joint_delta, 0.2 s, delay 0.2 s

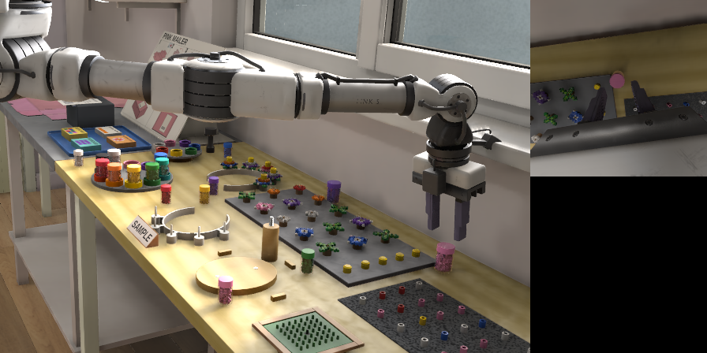R joints 44 90 -90 33 94 -82 -29, 905 -318 83, 16 5 -99, 30 -95 0, 44. Torso joints 573. Base. Camera 256 -1178 488, 33 89 -31, 94 -33 5

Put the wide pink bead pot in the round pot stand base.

R497495500497496506500500 B500500500
